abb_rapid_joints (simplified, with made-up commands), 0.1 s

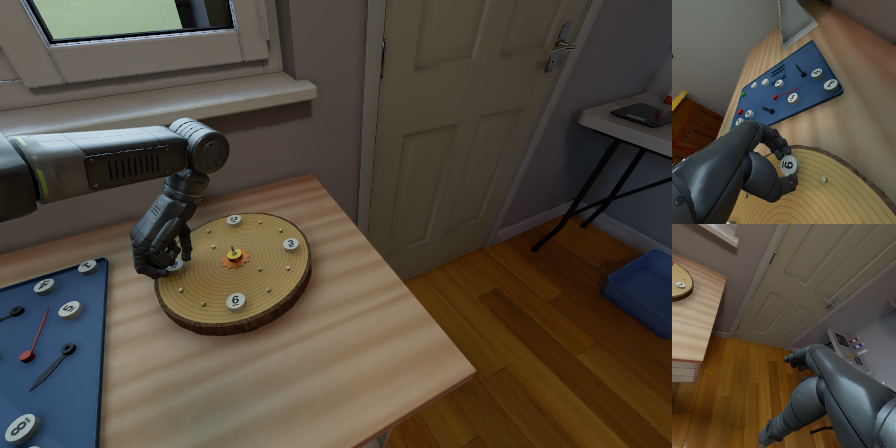R joints 169 81 -89 114 -72 115 -142, 300 -379 361, 0 0 -100, 100 0 0, 96, tips 15 -12 123, 21 106 124, 4 106 125, -13 107 122, -28 104 102. L joints 119 31 -122 69 106 -111 168, 544 322 53, 0 0 -100, 74 -67 0, 28, tips 15 -26 125, 23 -69 125, 7 -69 126, -10 -43 56, -22 -42 51. Torso joints 158. Base. Head 3 29. Camera 186 4 463, 75 5 -65, 5 -100 -1
T_ROB_R: MoveAbsJ [169.1,80.9,-89.3,114.2,-71.9,115.4,-142.3], v10, fine, tool0;
T_ROB_R: g_MoveTo 96.0;
T_ROB_R: Set_thumb [14.9,-12.1,123.1];
T_ROB_R: Set_index [21.1,105.7,124.2];
T_ROB_R: Set_middle [3.9,106.3,125.3];
T_ROB_R: Set_ring [-12.5,106.7,121.6];
T_ROB_R: Set_little [-28.2,104.4,102.2];
T_ROB_L: MoveAbsJ [119.0,30.8,-122.5,68.8,105.8,-110.6,168.4], v10, fine, tool0;
T_ROB_L: g_MoveTo 28.3;
T_ROB_L: Set_thumb [15.2,-25.6,124.6];
T_ROB_L: Set_index [23.4,-68.9,125.3];
T_ROB_L: Set_middle [6.8,-69.0,125.8];
T_ROB_L: Set_ring [-10.5,-42.7,55.9];
T_ROB_L: Set_little [-21.9,-41.6,51.2];
Set_torso [158.0];
Set_base [0.0,0.0,0.0];
Set_head [3.0,29.2];

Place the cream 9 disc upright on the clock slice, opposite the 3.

T_ROB_L: MoveAbsJ [119.6,30.9,-122.2,68.8,105.9,-111.4,168.2], v40, fine, tool0;
T_ROB_L: g_MoveTo 33.5;
T_ROB_L: Set_thumb [15.2,-22.6,124.6];
T_ROB_L: Set_index [23.3,-71.3,125.2];
T_ROB_L: Set_middle [6.8,-71.1,125.7];
T_ROB_L: Set_ring [-10.7,-43.0,55.6];
T_ROB_L: Set_little [-21.3,-40.9,51.2];
Set_base [0.1,0.0,0.0];
